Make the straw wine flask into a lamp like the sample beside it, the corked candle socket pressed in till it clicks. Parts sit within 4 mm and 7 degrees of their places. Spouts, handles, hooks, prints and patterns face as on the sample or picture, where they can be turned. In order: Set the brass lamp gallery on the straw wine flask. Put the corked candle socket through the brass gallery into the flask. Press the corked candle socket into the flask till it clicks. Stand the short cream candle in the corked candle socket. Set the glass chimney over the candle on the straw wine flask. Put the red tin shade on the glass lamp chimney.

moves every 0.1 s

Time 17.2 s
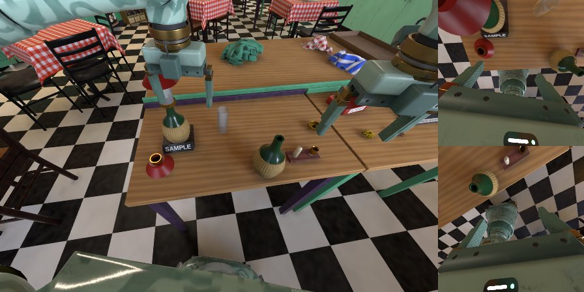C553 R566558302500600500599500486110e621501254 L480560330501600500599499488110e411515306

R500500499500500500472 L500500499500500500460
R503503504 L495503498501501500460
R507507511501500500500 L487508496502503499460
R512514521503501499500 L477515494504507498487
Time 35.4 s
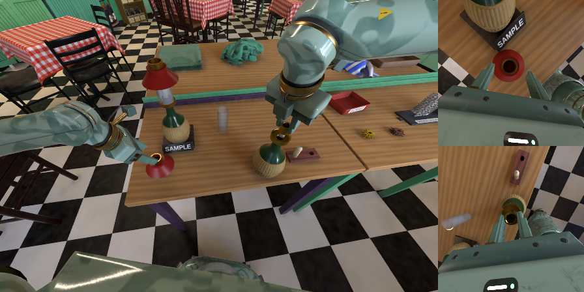C553 R544573322520597516563500422025e597506282 L444604322532591528566500425068e367545265

R499509500500500500500
R500508500
R500508500
R500508500
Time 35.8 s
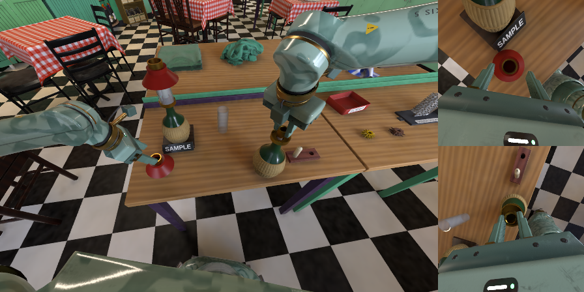C553 R544578322520597516563500422025e596508284 L444604322532591528566500425068e367545265

R500508499
hold
hold
hold
R500500499500500500510
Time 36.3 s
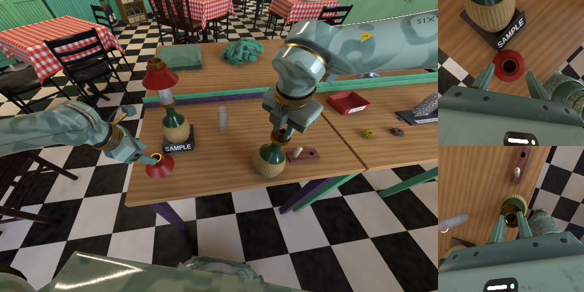C553 R544579322520597516563500422025e597509284 L444604322532591528566500425068e367545265

R500500499500500500507
hold
R500499500
R501497500
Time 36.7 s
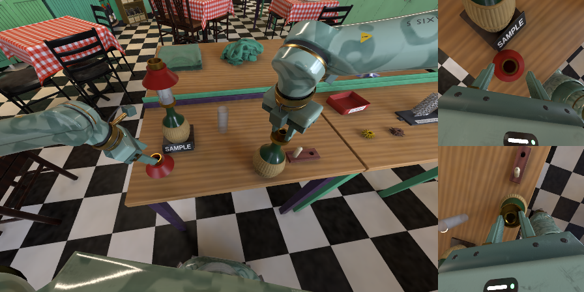C553 R544579322520597516563500422032e597509284 L444604322532591528566500425068e367545265

R502492501
R503489502
R504489503
R504492503
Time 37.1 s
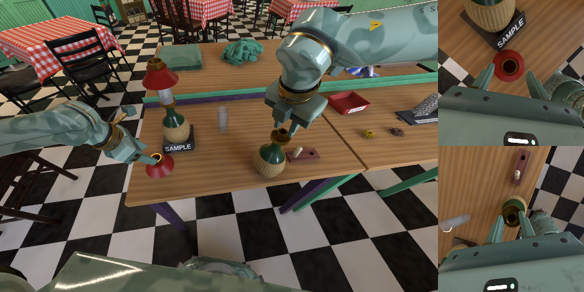C553 R545576323520597516563500422032e597507283 L444604322532591528566500425068e367545265

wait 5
R500500499
hold
hold
R500500500
hold
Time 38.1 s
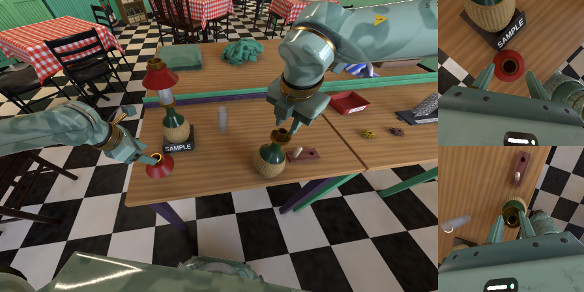C553 R545575324520597516563500422032e597507283 L444604322532591528566500425068e367545265

R500500500500500500482
hold
hold
hold
R500500499
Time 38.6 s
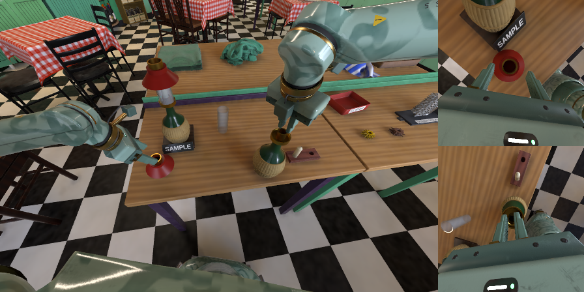C553 R545575324520597516563500422014e597507283 L444604322532591528566500425068e367545265

R500504499
R500509499
R501513500
R501516500
